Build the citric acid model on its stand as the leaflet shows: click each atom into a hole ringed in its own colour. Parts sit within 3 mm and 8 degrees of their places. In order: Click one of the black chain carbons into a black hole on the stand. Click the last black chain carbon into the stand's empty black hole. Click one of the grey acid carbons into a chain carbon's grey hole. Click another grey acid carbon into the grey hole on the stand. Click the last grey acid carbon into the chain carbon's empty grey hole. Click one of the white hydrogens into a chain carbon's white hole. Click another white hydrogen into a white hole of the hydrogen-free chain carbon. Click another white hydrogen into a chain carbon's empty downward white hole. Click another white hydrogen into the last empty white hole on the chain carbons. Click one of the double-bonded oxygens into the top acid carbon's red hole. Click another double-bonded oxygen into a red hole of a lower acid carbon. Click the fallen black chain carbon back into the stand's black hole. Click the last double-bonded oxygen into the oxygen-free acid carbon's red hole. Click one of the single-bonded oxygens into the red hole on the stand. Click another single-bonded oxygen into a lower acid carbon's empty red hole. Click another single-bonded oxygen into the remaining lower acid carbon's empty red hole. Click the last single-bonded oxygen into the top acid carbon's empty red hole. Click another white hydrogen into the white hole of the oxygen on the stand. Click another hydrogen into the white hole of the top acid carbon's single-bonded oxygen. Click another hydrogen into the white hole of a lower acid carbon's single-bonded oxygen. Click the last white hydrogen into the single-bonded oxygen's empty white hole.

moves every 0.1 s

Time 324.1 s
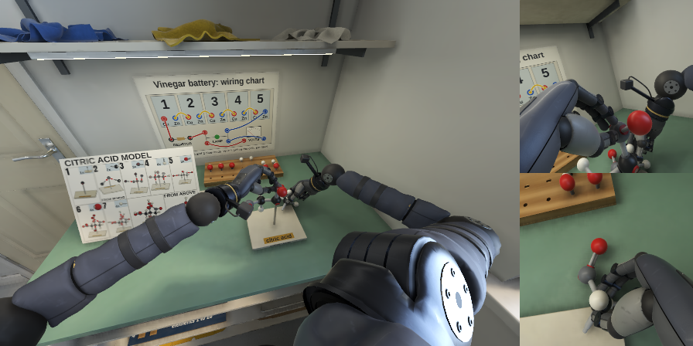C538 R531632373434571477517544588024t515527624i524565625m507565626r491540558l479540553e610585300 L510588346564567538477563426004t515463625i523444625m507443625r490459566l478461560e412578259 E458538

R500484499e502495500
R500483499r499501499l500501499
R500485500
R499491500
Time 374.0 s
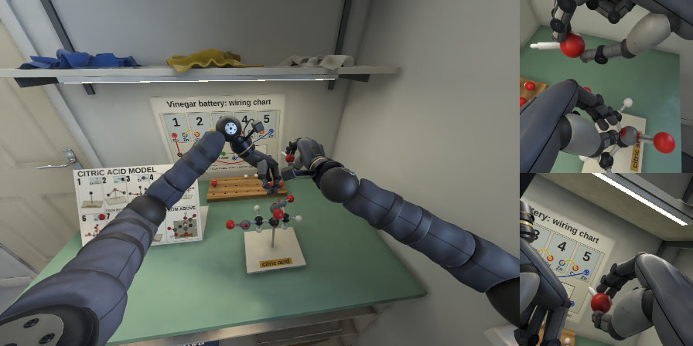C533 R526565371473565571505427568023t514526624i524564625m506564625r490543556l478542551e602573276 L510584354518580443424474440004t515463624i523444625m506444625r490460566l478461559e427582327 E522533

R505552467519517490500t501509498m500494497e495561481 L500508495491496499500
R502550462516519491500e488555482 L501509493496498500500
R501547457513518491500e487547482 L502506494
R501544454511515491500e490539480 L501502497
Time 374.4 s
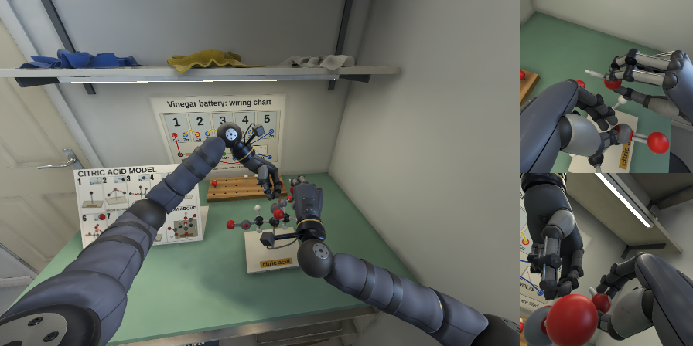C533 R529588353504545589508411545023t515526624i524563625m507564625r490543556l478542551e600597267 L511587351521575437427469439004t515463624i523444625m506444625r490460566l478461559e427585326 E522533

R501543453509512490500e494533479
R500542453507510488500e495529479
R492541455506509486500e489527482
R483539458506508485500e481525488
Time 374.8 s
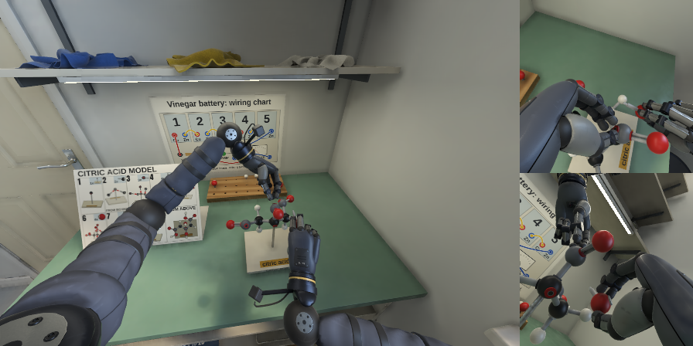C533 R529603335521534592499406535023t515526624i524563625m507564625r490543556l478542551e597610258 L511587351521575437427469439004t515463624i523444625m506444625r490460566l478461559e427585326 E522533

R475534465505507484500e474522494
R472528473504507484500
R473520484503506486500e469519497
R477512495503505488500e473517495
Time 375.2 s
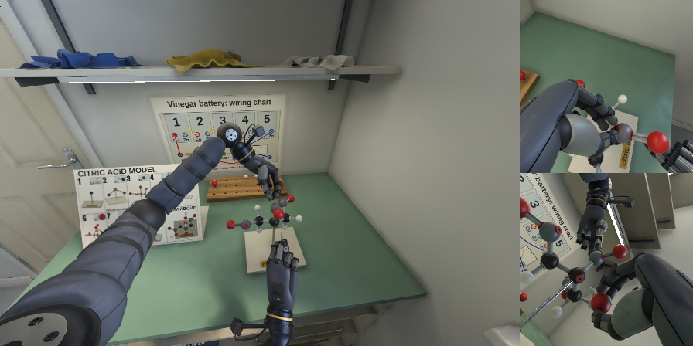C533 R518615323536521591481406530023t515526624i524563625m507564625r490543556l478542551e585620256 L511588351521575437427469439004t515463624i523444625m506444625r490460566l478461559e427585326 E522533

R485504504502503492500e481509498
R494499510e490501503
R499498508e497498504
R500499503500500500500
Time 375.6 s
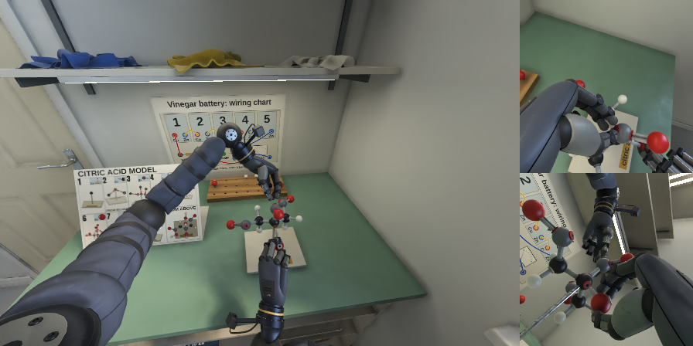C533 R514615325540517590475407528023t515526624i524563625m507564625r490543556l478542551e580622256 L511588351521575437427469439004t515463624i523444625m506444625r490460566l478461559e427585326 E522533

hold
hold
R499499502498499499500 L501504496
R499497505496499499500 L503508492
R500497505 L503509492
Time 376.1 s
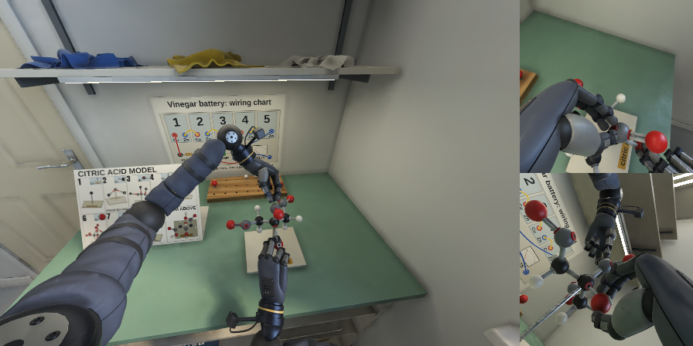C533 R514615326539519590474408531023t515526624i524563625m507564625r490543556l478542551e580621256 L511589349521575437427469439004t515463624i523444625m506444625r490460566l478461559e426586325 E522533

R500498504 L502506495
R500498504 L501503497
R499498504 L500503497m500499501
R499498503 Lm500499502
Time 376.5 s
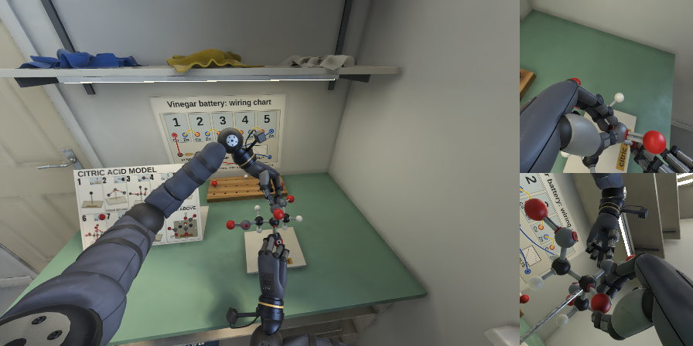C533 R514614328539520590474409531023t515526624i524563625m507563625r490543556l478542551e580621257 L512590348521575438427470439003t515463624i523444625m506444624r490460566l478461559e426587325 E522533

R500498503t500510498m499495499
R500499502
hold
Lm500498502
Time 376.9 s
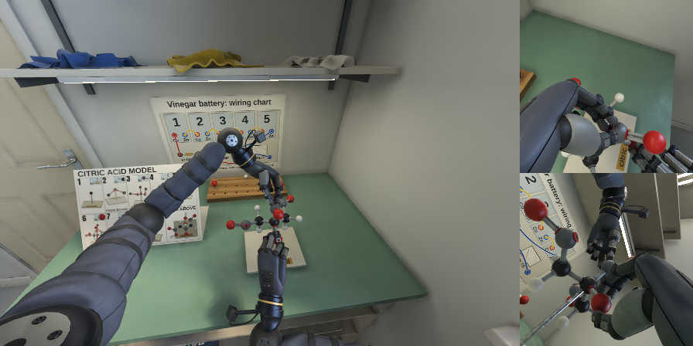C533 R514614329539520590474409531023t515526624i524564625m506564625r490543556l478542551e580620258 L512590349521575438427470439003t515463624i523444625m506445624r490460566l478461559e426587325 E522533

hold
Rt501512497i499496499m500493497
R500499502500500499500t501519494i499493498m500490496r500500501l501499501 Lm500498503
R500498504t502525492i498490497m500487495l501500500 L501504497m500497503
R500498503500500499500r500500499
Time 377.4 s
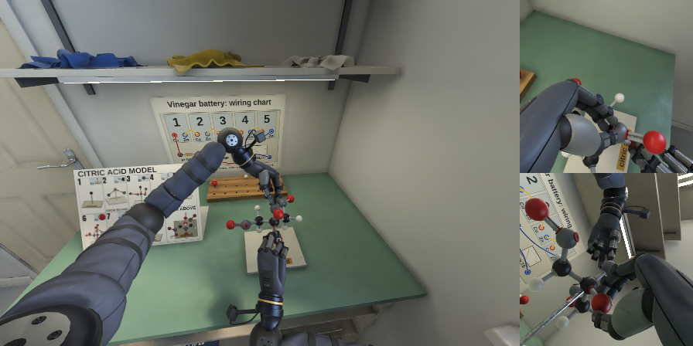C533 R514614329540519590474409531022t515526624i524562625m506563625r490543557l478541552e580620258 L512590349521575438427470439003t515463624i523444625m506445625r490460566l478461559e426587325 E522533

R500498503i499492498r500500499
Rm500489495
Ri499493498
Lm500496502
R500498504501500498500 L501505496
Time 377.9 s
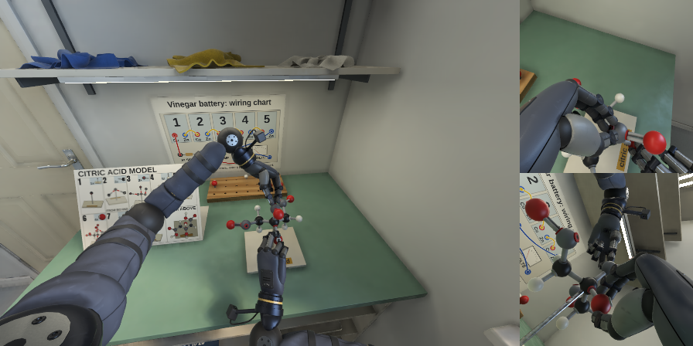C533 R513614330540520590473409532021t515526624i523561625m506562625r490543556l478542551e580620258 L512590349521576438427470439003t515463624i523444625m506445625r490460566l478461559e426587325 E522533

R500498506501501497500 L501505495m501495503
hold
hold
Rt502527491i499495498m499491496
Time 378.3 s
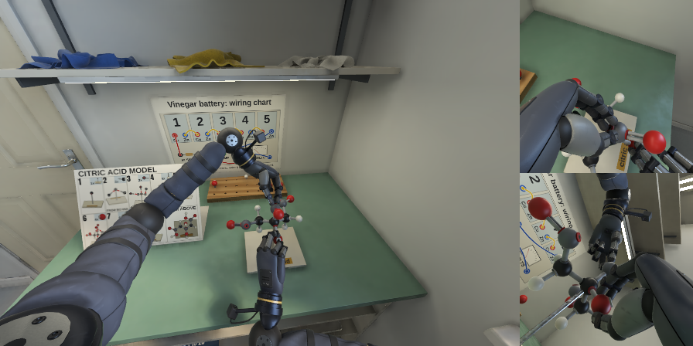C533 R513614330541518589471410532021t514525624i523560625m506561624r490543556l478542551e579620258 L512590349521576438427470438004t515463624i523444625m506444625r490460566l478461559e426587325 E522533

hold
L502506495m500495503
R501497506 L502507494
R501496507 L501509494
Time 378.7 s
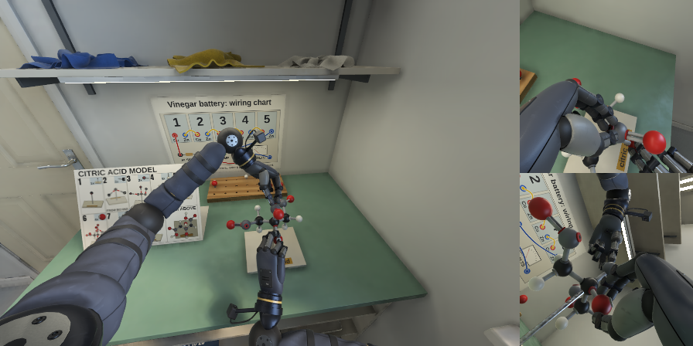C533 R513614330541518589471410532021t513525624i523560624m505561624r490543556l478542551e579620259 L512590349522576438427471438003t515463624i523444625m506444624r490460566l478461559e426587325 E522533

Lm501495504
Rt504527492i499493497 Lm501494505
L501508494
hold
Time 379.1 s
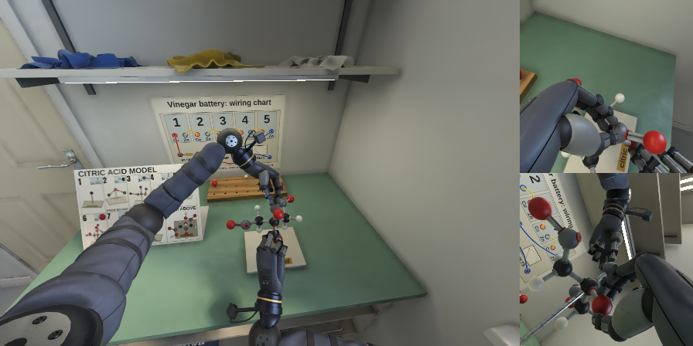C533 R513613330541519589471410532021t513524624i523559623m505561624r490543556l478542551e579620259 L512590349522576439427471438003t515463624i523444625m507445624r490460566l478461559e426587325 E522533

R501497506501499501500t504530490i499492497m500490496 L501509493
R501496507501499503500t505533489i499491497m500489495 L501511492m500493505
R502495508501498504500 L501514492
L501514491
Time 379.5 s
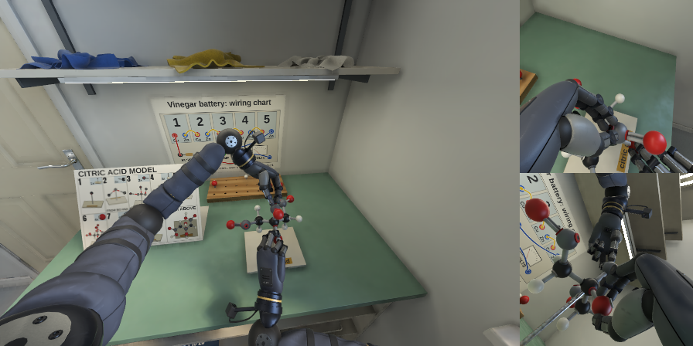C533 R513613331539521590474409532021t512523624i523558623m505560623r490543556l478542551e579620259 L512591349523576439427472438003t515463624i523444625m506445624r490460566l478461559e425587325 E522533

Lm500492506
R501496508501500500500
Lm500491507
R501496507t506538486i498491496m500488495 L501513492
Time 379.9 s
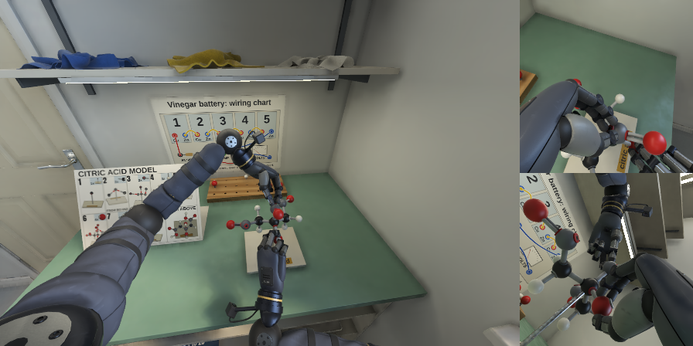C533 R513613331539521590475409533021t512523624i523557623m505559623r490543556l478542551e579620259 L512591349523576439427472438003t515463625i523444625m506445624r490460566l478461559e425587325 E522533

R501497505t507540485i498490496m500487495 L501512493m500490507
R501498503501499501500t507540484 L500510495
R502499502t507540484i498489496m501486494 L500508496
R502500501501499501500i498488495 L500507497m500489506
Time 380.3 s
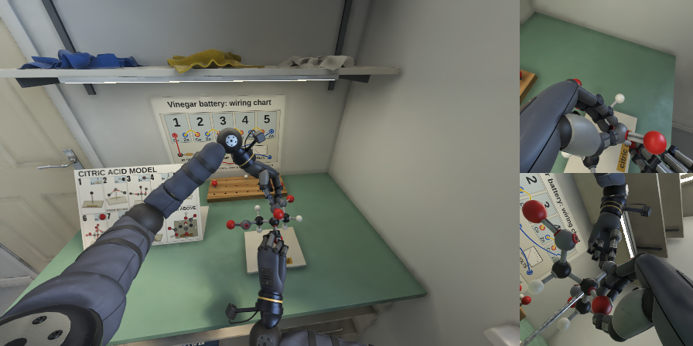C533 R513613330538522590475409532020t513524624i523558624m505560624r490543556l478542551e580620258 L512590349522576438427471438003t515463625i523444625m506445625r490460566l478461559e426587325 E522533

R501501499501499502500t506538485m500485493 L501506499
R501501498 L501504500m501489505
Rt504534488i498487495
Rt502526492i498490496m500488494r500501499l500500499 Lm500502499
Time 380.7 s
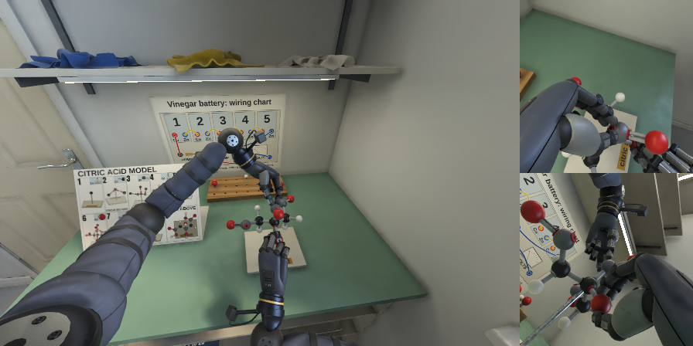C533 R514614329537522590477408532020t514526624i524560624m506561625r490543556l478542551e580621257 L512591349521575437427469439009t515463625i523444625m507434631r490460566l478461559e426587325 E522533

R499499501 L500503498m500507497
R499497504500500501500e500496505 L500506496m500507496
R500496506 L501508495m500505496
R500496508500499501500t503531489i498489496m499487494l500500501 L501510494i500501500m500503498
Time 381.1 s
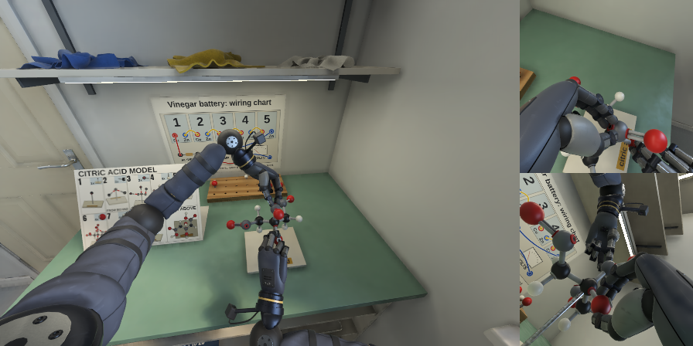C533 R514613330537522590477408532021t514524625i523559624m507560624r490544555l478542550e580620258 L512591349521575438427470439006t515463624i524443625m507440627r490460566l478461559e426588325 E522533

R501495510t504536487i498489496m499486494 L502513492m499505497
R501495511t505540484i498489495m499486493 L502515491t500499500i500502500
R501495510501500501500t507542484m499487494 Li500503500m499507498
Ri499491496 Lt501493498i499505498m500507497r500500499
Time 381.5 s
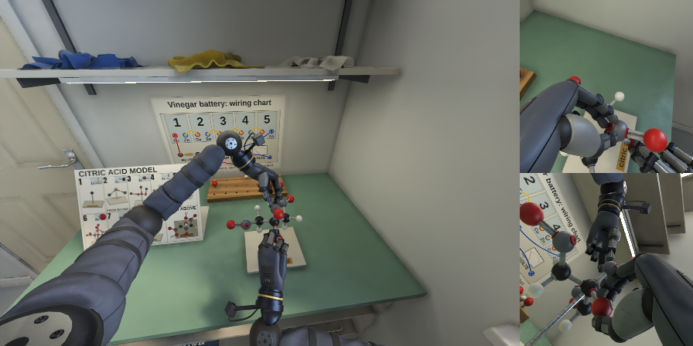C533 R513613331537524590478408533021t512521625i522555622m506558623r490544555l478542551e580620259 L512592349522575438427471438008t515464624i524442626m506439626r490460566l478461559e425588324 E522533

Lt501492498r500500498l501500498
Lm500506497r500500497
Ll500500498
R501497506 L503512493r500499498
R501498504502499499500t507542484i499493497m500489495 L502510494
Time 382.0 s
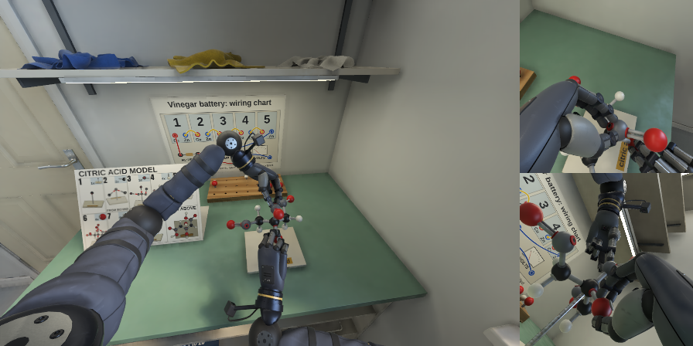C533 R513613331537524590479408533020t512521625i523555622m505557623r490544555l478542551e580620259 L512592349522575438427471438009t515464624i524441626m506439626r490460563l479461557e425588324 E522533

R501499502 L502508495
R501500501502500499500t507540485 L502505496
R501501499 L501503497
R501501498501500499500t506537486i498489495m500486493 L501502498
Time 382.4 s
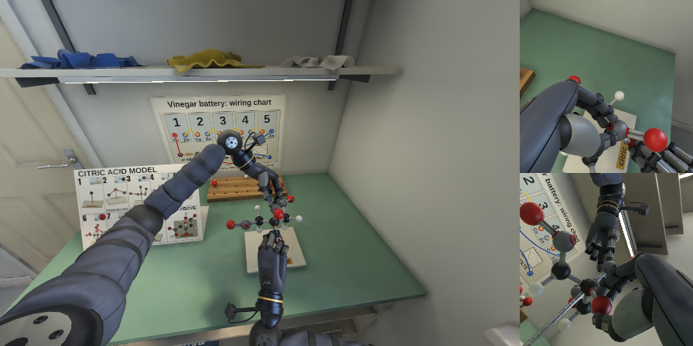C533 R513613330537522590478408532020t513525624i524558624m505560624r490544555l478542551e580620258 L511592348521575437427470439008t515463624i524441626m506439626r490459563l478461557e426588324 E522533

Rt505535487i497487495m500484492 L501502498
R500500499t504531489i497487495m500485492
Rt503524493i498491496m499488494
Rt503527491i498489495m499486493
Rt503524493i498490496m499487494
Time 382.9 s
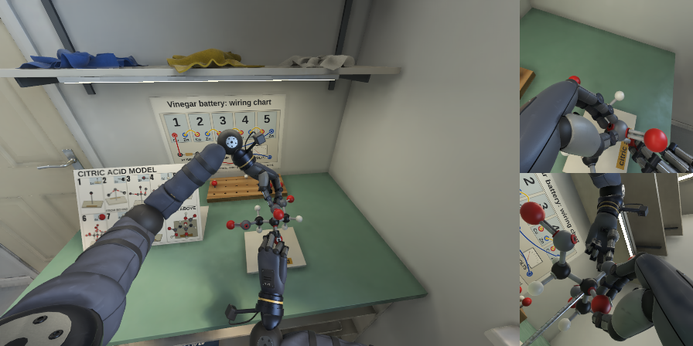C533 R513613329537522590477408532020t513525624i524559624m505561624r490544555l478542551e580620257 L511592348521575437427470439007t515463624i524442625m506440626r490459563l478461557e426588324 E522533

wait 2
R500500498
Rt503528492i498489496m499486494
Rt503531490i497487495m499484493
Rt504534487i497485494m499483491
Rt503526491i498488495m500485493 Ll501499499
Rt501513497i499494498m501493497 L501500499
R501499499t500499500i500499500m501500500 L501496501
Rt500499500i500502500m500501500 L500494501
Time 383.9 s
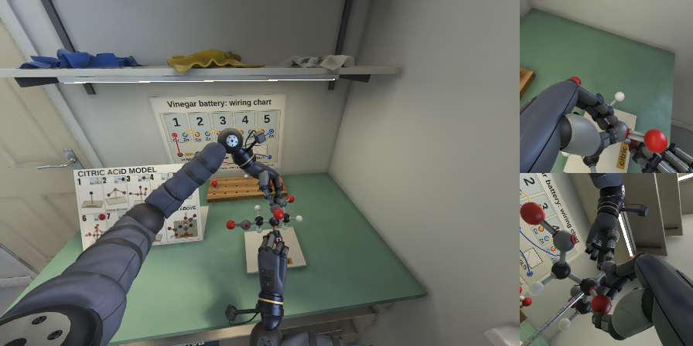C533 R513613329537522590477408532023t513524625i524560625m505563625r490544555l478542551e580620257 L511591349520575437427469439001t515460624i524445625m506442625r490459563l479460556e426587324 E522533

Rt500498500i500503500m500502500 L500496501
Rt500497500i500504500m500503500 Lt500496498m500504498r500500499
Rt501494499i500509500m500509500r500499502l500499501 Lt499505501i500498501m500500501r500501503l500501503
R500500500t501496500i500509501r500497504l501498505
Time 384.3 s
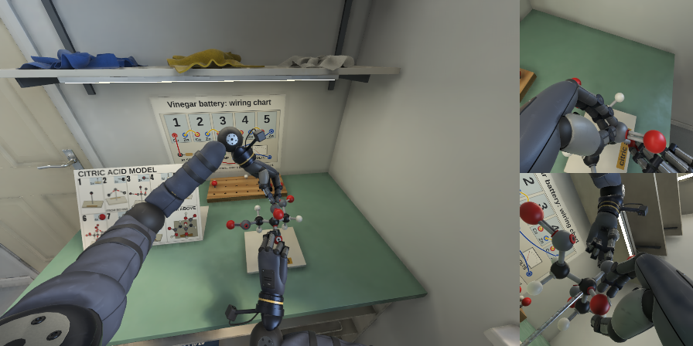C533 R513613329537522590477408532034t514519624i524568624m505569625r490543556l478541552e580620258 L511590349521575437427469439000t515459623i523445625m506445624r490460564l479461558e426587325 E522533

Rt501499500i500507501m501506500r500498504l500499503 L500500500
Rt501501500r500498507l501499505 Ll500500501
R499500501i500502500m501501500l501499504 Lt500501501r500500501
Rt501501500
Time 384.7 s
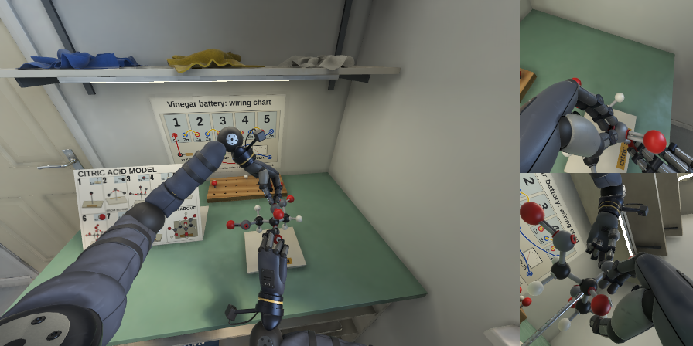C533 R513613330537522590477408532038t515520624i524573625m506573625r490540564l479539558e580620258 L511590349521575437427469439003t515463624i523444625m506444625r490460566l479461559e426587325 E522533

Rr500500502l500499502
Rr500500502
Rl500500501
R500499499 L500499501
R497498491 L498495507502499500500
R494496484 L497491516504498501500
